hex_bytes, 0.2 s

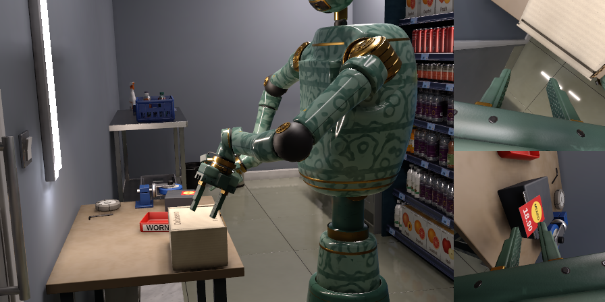R -85 509 2096, -86 51 -1, -51 -86 1, 26. L -80 431 1472, -43 88 -20, 80 47 38, 55. Base. Camera 1417, -1 18 98, 100 4 0

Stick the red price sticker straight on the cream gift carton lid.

7E37B88DB7E17FB7F4C31800800800800800800800800800800
